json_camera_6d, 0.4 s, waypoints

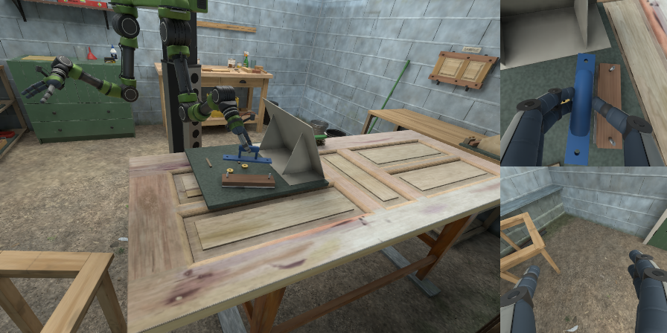R -1026 -330 1097, -45 81 -38, -88 -32 36, 126, tips 0 -75 146, 12 74 147, -12 74 147. L -8 -79 972, 41 76 50, 9 51 -86, 21, tips 0 18 144, 12 -20 146, -12 -19 146. Base. Camera 1373, 10 -86 -51
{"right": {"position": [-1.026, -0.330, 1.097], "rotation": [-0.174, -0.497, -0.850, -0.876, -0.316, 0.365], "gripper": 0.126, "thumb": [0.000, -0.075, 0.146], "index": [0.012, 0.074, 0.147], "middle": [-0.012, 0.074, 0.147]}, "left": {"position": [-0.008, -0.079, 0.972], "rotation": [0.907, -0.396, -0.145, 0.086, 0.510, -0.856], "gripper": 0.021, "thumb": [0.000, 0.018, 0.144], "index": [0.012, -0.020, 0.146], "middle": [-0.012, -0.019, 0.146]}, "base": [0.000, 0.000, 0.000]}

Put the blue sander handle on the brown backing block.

{"right": {"position": [-1.027, -0.330, 1.097], "rotation": [-0.174, -0.498, -0.849, -0.876, -0.316, 0.365], "gripper": 0.126, "thumb": [0.000, -0.075, 0.146], "index": [0.012, 0.074, 0.147], "middle": [-0.012, 0.074, 0.147]}, "left": {"position": [-0.004, -0.048, 0.932], "rotation": [0.894, -0.422, -0.148, 0.110, 0.528, -0.842], "gripper": 0.006, "thumb": [0.000, -0.005, 0.132], "index": [0.012, 0.002, 0.137], "middle": [-0.012, 0.002, 0.136]}, "base": [0.000, 0.000, 0.000]}
